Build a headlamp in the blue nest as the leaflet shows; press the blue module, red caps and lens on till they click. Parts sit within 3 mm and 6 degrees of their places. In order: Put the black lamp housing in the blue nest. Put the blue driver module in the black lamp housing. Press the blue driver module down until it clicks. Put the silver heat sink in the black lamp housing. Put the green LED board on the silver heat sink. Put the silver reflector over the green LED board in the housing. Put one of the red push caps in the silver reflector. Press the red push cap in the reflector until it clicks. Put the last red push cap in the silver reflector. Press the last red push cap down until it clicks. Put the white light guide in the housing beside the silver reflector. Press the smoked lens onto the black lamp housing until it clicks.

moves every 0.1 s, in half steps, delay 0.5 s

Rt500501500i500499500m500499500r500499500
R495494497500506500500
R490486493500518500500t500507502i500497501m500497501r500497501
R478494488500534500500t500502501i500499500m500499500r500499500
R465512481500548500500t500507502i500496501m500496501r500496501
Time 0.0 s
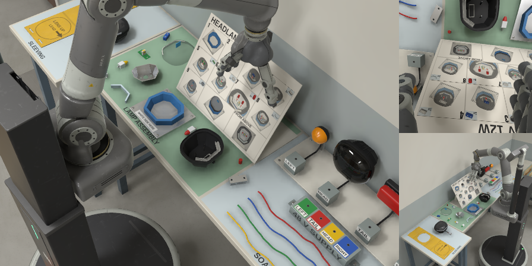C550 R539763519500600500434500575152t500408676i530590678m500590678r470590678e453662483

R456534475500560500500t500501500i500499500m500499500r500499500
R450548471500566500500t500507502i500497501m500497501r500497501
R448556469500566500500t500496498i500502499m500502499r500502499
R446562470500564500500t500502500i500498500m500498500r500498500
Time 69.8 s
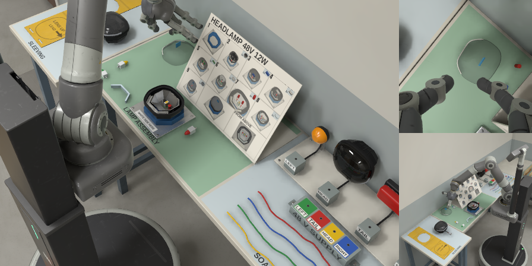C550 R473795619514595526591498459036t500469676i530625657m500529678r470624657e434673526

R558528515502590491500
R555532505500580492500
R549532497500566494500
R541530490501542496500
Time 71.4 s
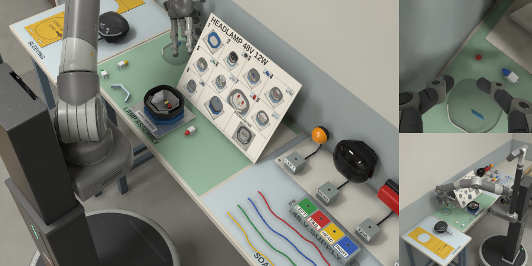C550 R501809623538591485470497405030t500472676i530625657m500526678r470624657e424707559

R505536495t500498501i500501499m500503502r500502498
R502532499i500505496
R500518500t500498501i500504496
Rr500504497
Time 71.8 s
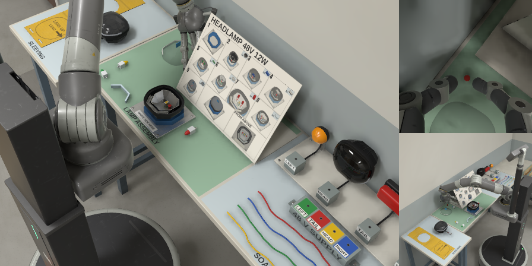C550 R509817614538591485470497405019t500477675i530624658m500519676r470623659e427706559

Rm500501500
Rr500502498
Rt500503501m500495500
hold
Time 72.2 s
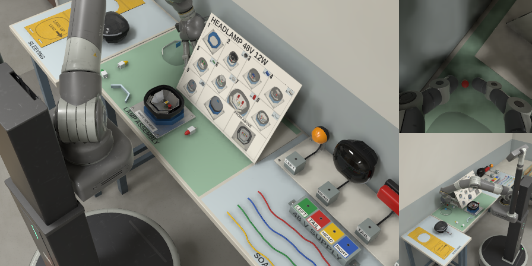C550 R510823614538591485470497405022t500476675i530624658m500521678r470622660e428709561

Rt500504501m500495500
Rt500505500m500495500
Rt500506500m500495500
Rt500506500m500495500
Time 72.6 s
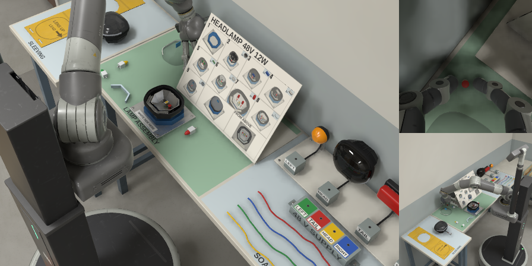C550 R510823614538591485470497405021t500477675i530625657m500521678r470625657e428709561

Rt500506500m500495500
Rt500502499i500499501m500496499
Rt500505497i500496504m500492496r500496504
Rt500507496i500493506m500487494r500493506
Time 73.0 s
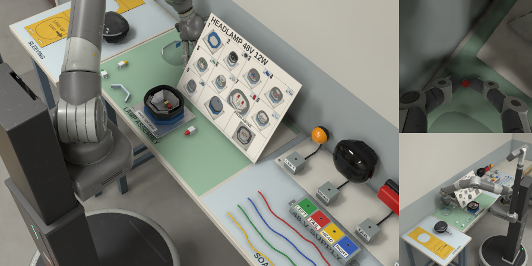C550 R510823614538591485470497405011t500480676i530625657m500515678r470625657e428709561

Rt500508497i500493506r500493506
Rt500508497i500492506r500492506
R496498501i500492506r500492506
R487486512498502501500i500492506r500492506
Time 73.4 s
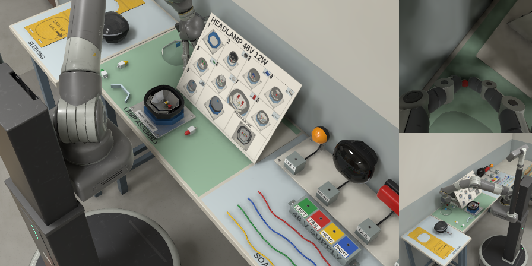C550 R510823614538591485470497405008t500482676i530624658m500513679r470624657e428709561

R475468528500506500500t500507498i500492505m500490496r500492505
R458448535500516500500t500504499i500492505m500494498r500492505
R446436528498528501500i500496502m500495498r500496502
R435432498496544501500i500497501m500494498r500497501
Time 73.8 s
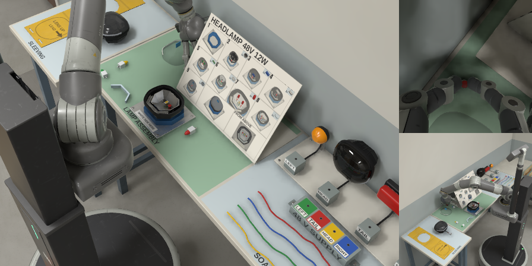C550 R510823614538591485470497405007t500482676i530614665m500512678r470615665e427709561

R431436463496552501500t500505498i500498501m500493497r500498501e457486489
R436448429498552501500t500506498i500496502m500491497r500496502e433484484
R442462406497546503500t500507498i500494503m500490496r500494503e414494483
R448474396497538503500t500507497i500493503m500489495r500493503e401504480
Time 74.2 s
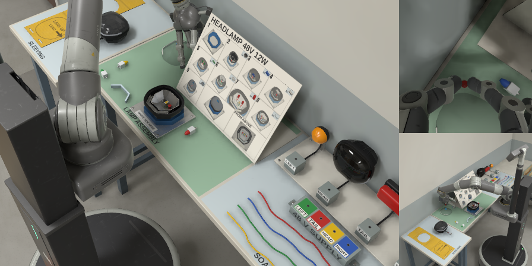C550 R501813620536591480458497409008t500482676i530606671m500513678r470606671e423709561

R452482389496530501500t500508497i500495503m500488495r500494503e396514478
R455490384496518501500i500496502e392520472
R458494383e406504460
R464500381498502501500r500498501e428480450
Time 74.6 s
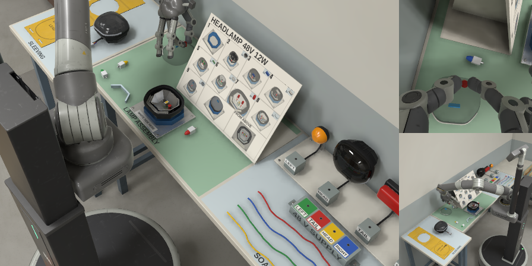C550 R487801607525591468428495431007t500482676i530601673m500513678r470601673e409706557

R470506380
R481512389
R491516409
R504520434
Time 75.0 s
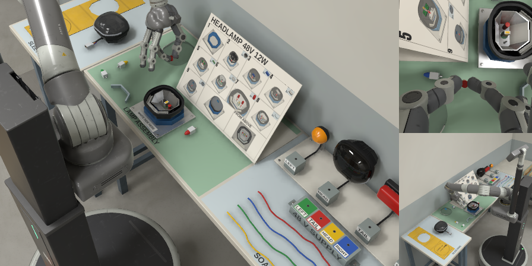C550 R476799582520591464419495441007t500483676i530596676m500513678r470596676e387707550

R511518459
R509510481t500507498m500489496
R502504493t500504498i500501500m500493497r500501500
Rt500503499i500505498m500495498r500505497
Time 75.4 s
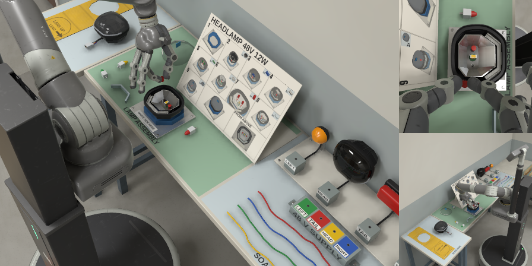C550 R472801559519591464419495442007t500483676i530595676m500513678r470595676e377702541

Ri500508496r500508496
R500502500i500508496r500509496
R499512498i500507496r500507496
R498518499
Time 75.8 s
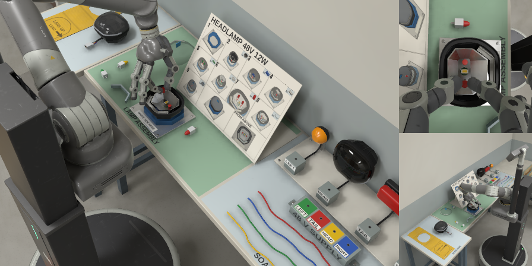C550 R473803554519591464419494442007t500483676i530595676m500513678r470595676e377702541

R498502501
R498484501
R499484498i500501499r500502499
R502502499
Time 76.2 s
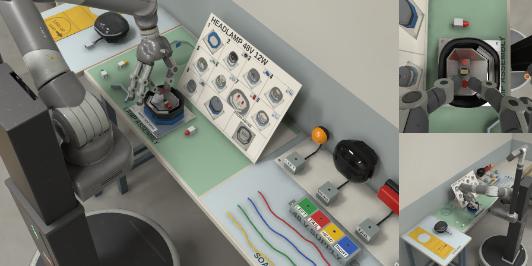C550 R473805554519591463419494442008t500482676i530604672m500513678r470604672e377703541

R500536500
R500558500
R500542500t500504499m500493498
Rt500505498i500498501m500492497r500498502
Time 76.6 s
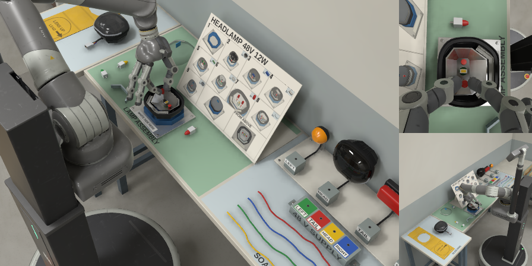C550 R473803554519591464419494442008t500482676i530606670m500513678r470606670e376702540

Rt500506498i500495503m500491496r500495503
Rt500504499i500497502m500494498r500496502
Ri500500501r500499500
Rt500503499i500502499m500496498
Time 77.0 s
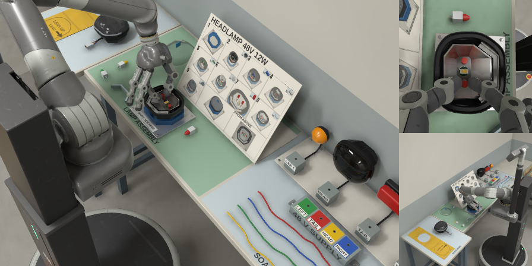C550 R473812554519591463419494442008t500482676i530607670m500513678r470607670e377708544

Rt500501499i500500499m500498499
R500502500t500499500i500499500m500501500
Rt500498500m500502500
Rt500496500m500503500r500500501
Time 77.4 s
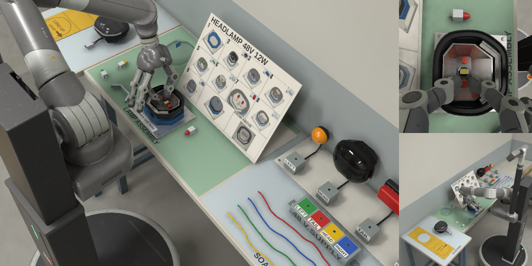C550 R473812554519591463419494442008t500482676i530604672m500513678r470603672e377707544

R502498499
R502496499
R500490500t500497500r500499500
R500486500
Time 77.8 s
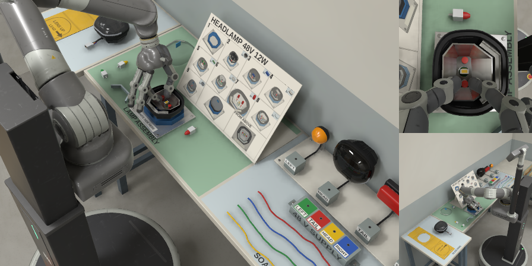C550 R473812554519591463419494442010t500481676i530604671m500515679r470605671e377707544

Rt500499500
R500498500t500501500i500509494m500502500r500510494
Rt500502500i500513492r500514491
Ri500513491r500515489
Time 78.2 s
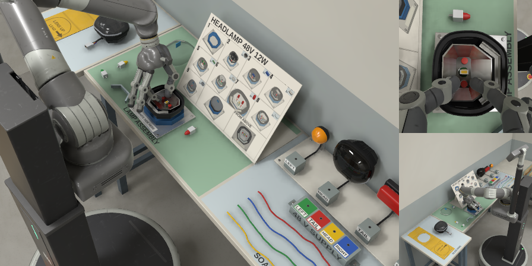C550 R473811554519591463419494442015t500479676i530604671m500517678r470604672e377707544

R499500498505500503500t500504500i500514490m500494500r500513490e510480493
R498496494522498512500t500505500m500494500e532438474
R497492488540496522500m500494499
R496494485547498526500t500505500m500494499
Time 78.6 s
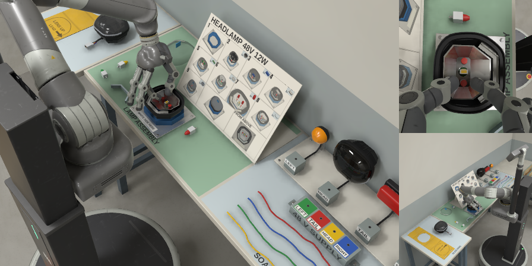C550 R473810554519591464419494442017t500478676i530611667m500518678r470612667e377706543

R496500487544500525500t500505500m500494500e577410449
R498502492527500515500t500505500e548454472
Rt500505500m500497500e514486492
R498502501502500499500t500505500
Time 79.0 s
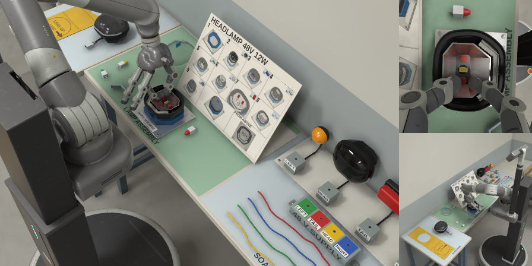C550 R472810553512597479420496440007t500483676i530624658m500513678r470624657e383694538

R500504500t500509496i500499500m500484493r500498502
R501510498t500505498i500490508m500490496r500493506
R500516500t500502499i500492507m500494498r500492506
R500520500t500502499i500497502r500492506
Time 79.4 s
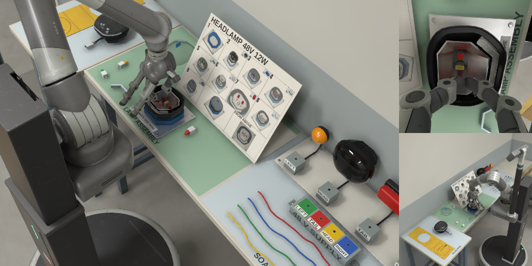C550 R471810552500600500421500439000t500487676i530623658m500508679r470625657e394682531

R498526501t500506497i500499500m500486494r500492506
R498532499t500518490i500500499m500467480r500492505
R495536497t500529482i500495503m500451462r500492505
Rt500531478i500492505m500447454r500492505
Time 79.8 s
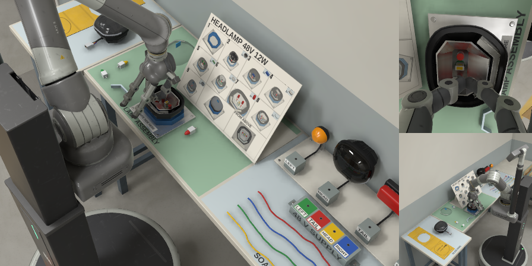C550 R471811552501600501421501439000t500490675i530614666m500508678r470619662e394683532

Rt500528481i500492505m500450458r500492505
R492532494t500522486i500492505m500456467r500492505
Rt500517491i500492505m500463475r500491504
R492528494t500483505i500516489m500515503r500516489
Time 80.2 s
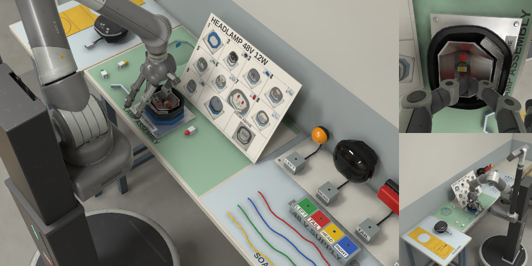C550 R472812552502600502421503439000t500493671i530612667m500508678r470609669e395683533

R493518496t500474505i500517489m500523503r500518488
R493506496t500473506i500516489m500523503r500519487
R498496499t500473507i500510491m500514501r500511492
R498486501t500484505m500512502r500507495
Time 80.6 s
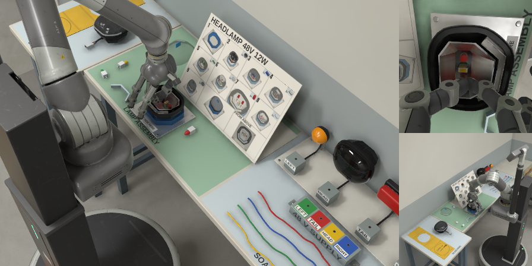C550 R472813552502600502421503439000t500493669i530602673m500507676r470600674e395683533

R498474501t500492503m500512502r500505496
R498470501t500497501i500501499m500501500r500501499
R500466500t500506498i500497503m500489497r500495504
R498462501498496501500t500511497i500494505m500481494r500493506
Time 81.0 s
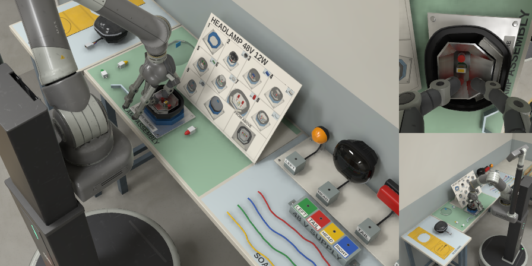C550 R471812552501600501421501439022t500474673i530620661m500520677r470619661e394683533

R493460504498474501500t500501500i500501499m500502501r500502498
R484464511500446500500t500500502
R477476515500424500500t500499502m500510503e527454440
R471488516500412500500e537454442
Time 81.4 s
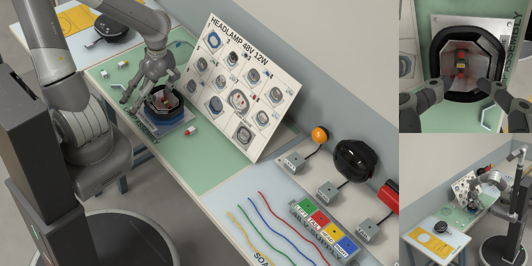C550 R471806552500600500421501439034t500468675i530623658m500524677r470623659e392681528

R470496519500406500500e542462449
R467500522500404500500t500501500i500501500e544468456
R465504522500406500500e544474465
R465506522500406500500m500499500e540480472
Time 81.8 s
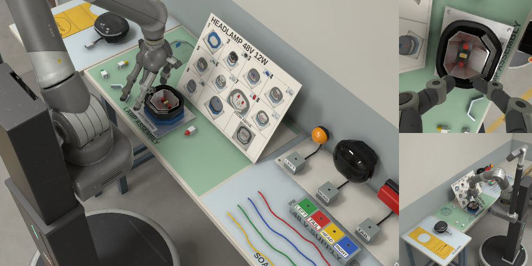C550 R468798554500600500448500414030t500471675i530623657m500525678r470624657e395673518

R465508522500406500500e536486481
R465510522500406500500
R465512522500406500500
R463514523500406500500
